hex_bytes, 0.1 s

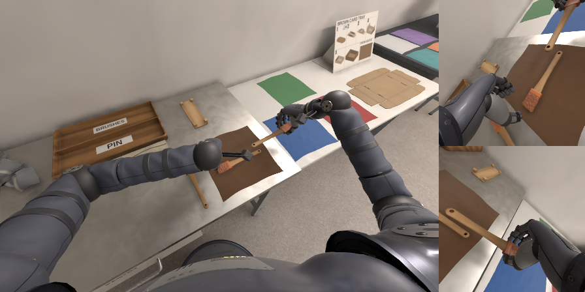R 262 518 461, 0 100 0, -52 0 86, 31, tips 15 23 125, 21 69 126, 4 70 125, -12 69 122, -28 66 109. L -13 543 325, 0 100 0, -1 0 -100, 48, tips 15 -15 125, 21 -78 125, 4 -78 125, -13 -79 122, -27 -81 109. Base. Head -9 54. Camera 1469, 0 81 58, 100 0 0

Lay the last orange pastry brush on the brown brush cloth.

87F806816800800800D478008008008008008008008008008008008008008008007918187F980080C8CA801800800800800800800800800800800800800800800800800800800800800
